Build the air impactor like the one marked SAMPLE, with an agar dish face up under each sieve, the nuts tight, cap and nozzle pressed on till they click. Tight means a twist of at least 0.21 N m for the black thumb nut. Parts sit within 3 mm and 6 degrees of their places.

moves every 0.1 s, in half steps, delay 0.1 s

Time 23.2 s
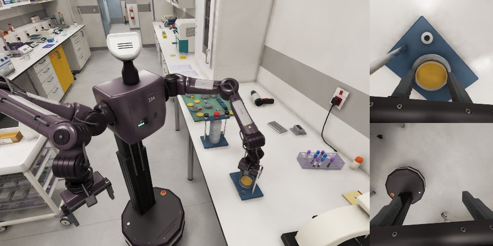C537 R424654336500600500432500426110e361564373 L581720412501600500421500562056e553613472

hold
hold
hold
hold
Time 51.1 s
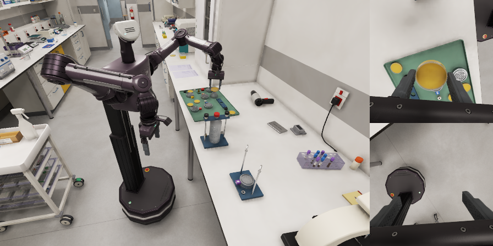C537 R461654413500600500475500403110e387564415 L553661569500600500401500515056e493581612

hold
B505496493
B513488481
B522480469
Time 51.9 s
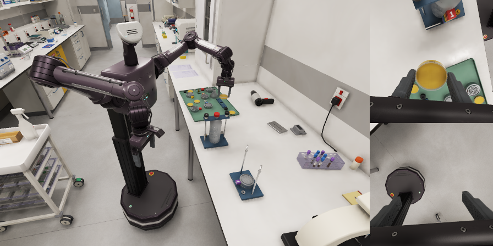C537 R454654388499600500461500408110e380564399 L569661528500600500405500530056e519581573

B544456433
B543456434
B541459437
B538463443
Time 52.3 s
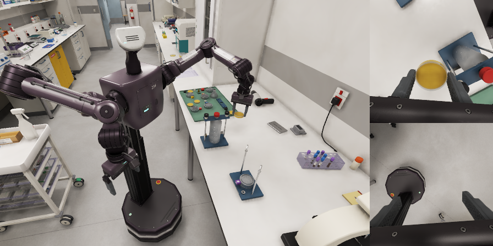C537 R438654357500600500443500418110e368564383 L579661471500600500412500548056e539581527

B533468451
B526475462
B518484473
B509492487
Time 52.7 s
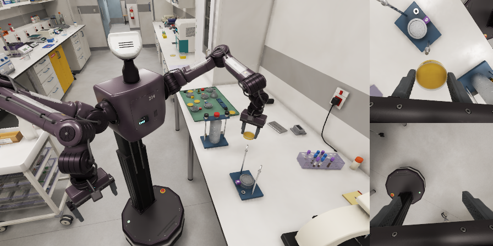C537 R423655337500600501432501427110e359564375 L579661430500600501420500560056e547581497

hold
hold
hold
hold
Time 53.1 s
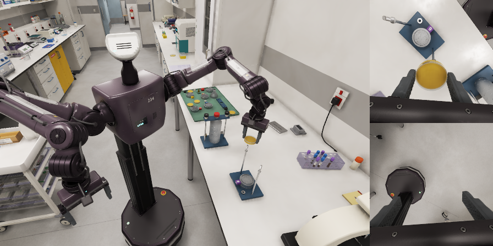C537 R422654338500600500431500427110e359564375 L579661429500600500421500561056e547581496

hold
hold
hold
hold
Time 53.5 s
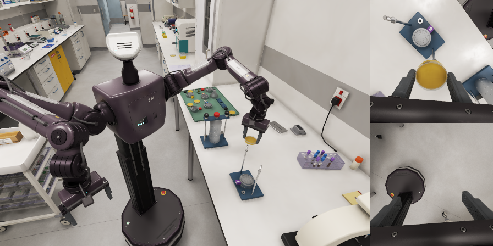C537 R422654336500600501431500428110e359564374 L579661427500600500421500561056e547581495

hold
L499498503
L501500491
L502502476
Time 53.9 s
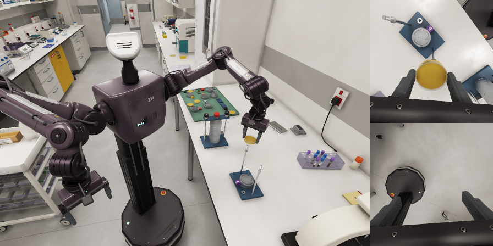C537 R422654337500600500431500428110e359564374 L579661428500600500421500561056e547581494

L502506454
L503514441500502500500
L501528442
L502546454
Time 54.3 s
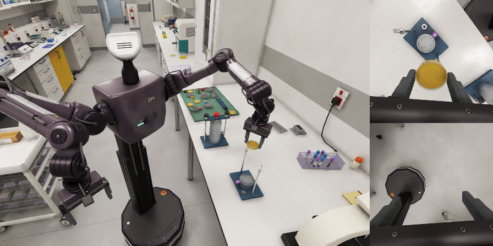C537 R422654336500600500431500428110e359564374 L580663417500600500421500562056e548582482

L502568476
L502584493
L501596502e513542484
L500602504e516554485
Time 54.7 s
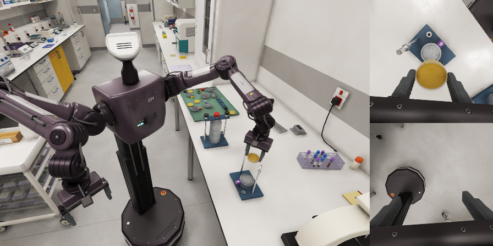C537 R422654336500600500431500428110e359564375 L581680412500600500421500562056e550590477

L499602503e517564487
L499598503e514568486
L499582503e509560490
L499564503
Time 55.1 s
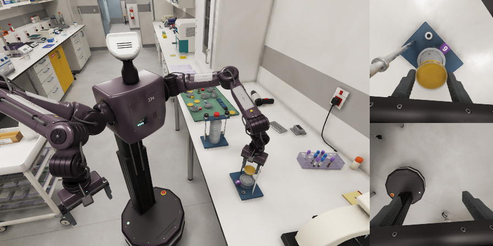C537 R422654336500600500431500428110e359564374 L581702412500600501421499562056e554604475

L499540503
L499522503
L499510503
hold
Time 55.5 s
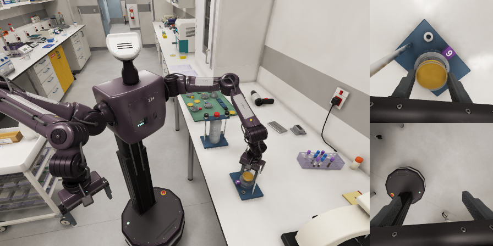C537 R422654336500600500431500428110e359564375 L581710412500600500421500562056e554608474

hold
hold
L497502503
L497508503
L497514503
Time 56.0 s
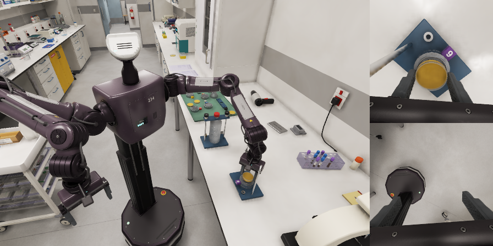C537 R422654336500600500431500428110e359564375 L581711412500600500421500562056e554608474

L498514501
L499514503
L499512503
hold
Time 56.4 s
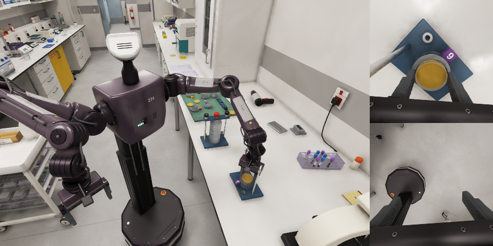C537 R422654336500600500431500428110e359564375 L580715412500600500421500562056e554610473

hold
hold
L499500503500500500512
hold
hold
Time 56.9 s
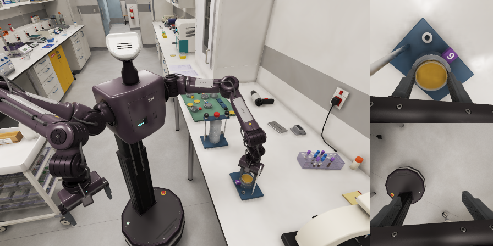C537 R422654336500600500431500428110e359564375 L580715412500600500421500562056e554610473

hold
hold
hold
L499492503
L499482503
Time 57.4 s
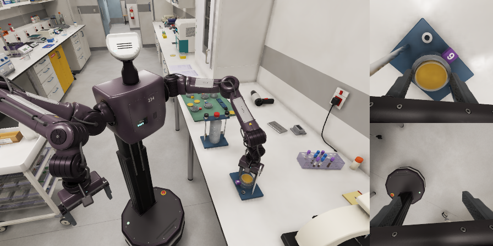C537 R422654336500600500431500428110e359564375 L580715412500600500421500562068e554610473

L499464503
L499444503
L499422503
L499404503
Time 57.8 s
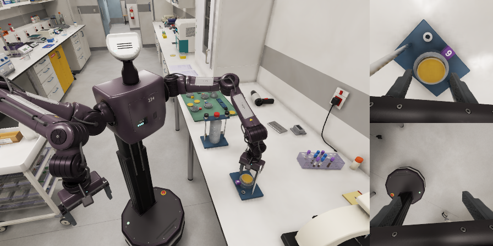C537 R422654336500600500431500428110e359564375 L581706412500600500421500562068e554604476

L498396501e491448505
L499394503
L497396503
L497398503e481444501
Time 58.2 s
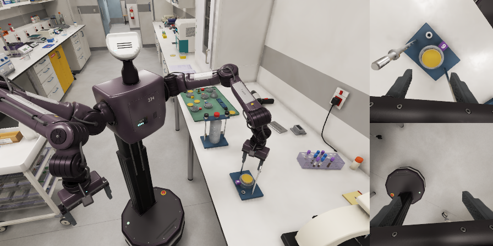C537 R422654336500600500431500428110e359564374 L580683412500600500421500562068e552593479

L498410511e477438502
L495428527e479446517
L493450548e488466537
L490468564e495484553
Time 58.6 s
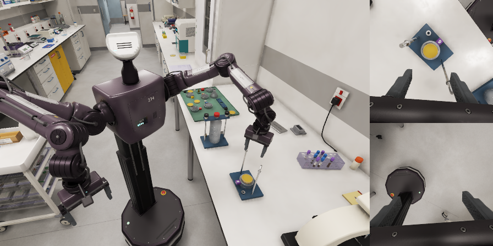C537 R422654336500600501431500428110e359564374 L580665416500600500421500562068e548582484

L491484561
L496494545
L497498525
hold
